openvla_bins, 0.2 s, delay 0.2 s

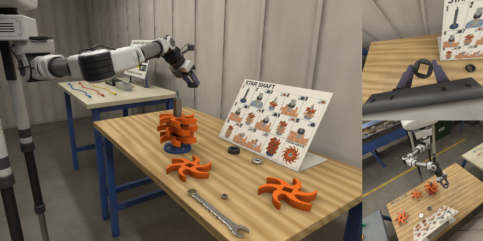R 53 -172 1226, 52 58 63, 66 21 -72, 46. Base. Camera 446, 0 -96 -29

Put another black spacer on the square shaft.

114 130 98 127 114 124 81 128 128 128
